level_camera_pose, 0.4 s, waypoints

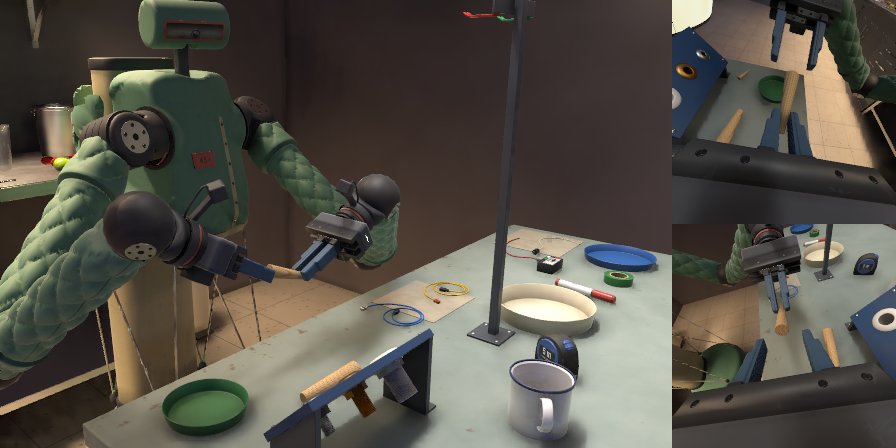R -125 311 837, 60 51 62, 72 0 -69, 50. L -53 341 912, -62 46 -64, -72 0 70, 12. Camera 501, 0 27 96, 100 0 0
R469578459560551562572500431050 L487585478438546436428500570012

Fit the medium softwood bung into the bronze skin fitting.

R476582467561551560570500429036 L487585478438545436428500570009
